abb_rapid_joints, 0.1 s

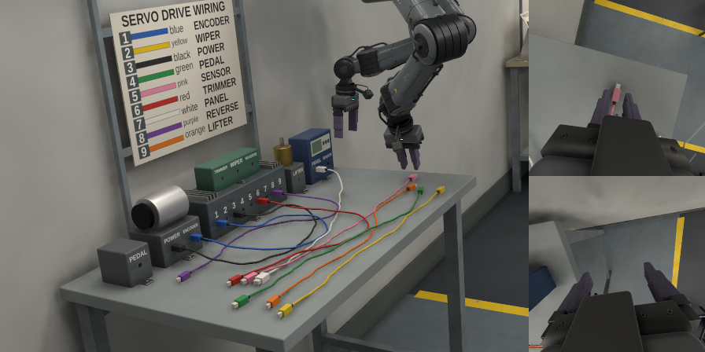R joints -39 4 -6 121 11 -76 14, 221 -238 907, 9 -2 -100, -29 -96 -1, 94. L joints -40 37 -45 114 -16 -45 -37, -12 69 870, -11 -41 -91, -97 26 0, 26. Torso joints 638. Base. Camera -197 2014 1411, 29 -92 -27, -96 -27 -11
T_ROB_R: MoveAbsJ [-38.9,4.1,-6.3,120.8,11.0,-76.3,13.8], vmax, fine, tool0;
T_ROB_R: g_MoveTo 94.0;
T_ROB_L: MoveAbsJ [-39.6,36.6,-45.3,114.1,-16.3,-45.3,-37.3], vmax, fine, tool0;
T_ROB_L: g_MoveTo 25.8;
Set_torso [638.0];
Set_base [0.0,0.0,0.0];

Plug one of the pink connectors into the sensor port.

T_ROB_L: MoveAbsJ [-39.2,36.4,-45.4,113.6,-16.7,-45.3,-37.4], vmax, fine, tool0;
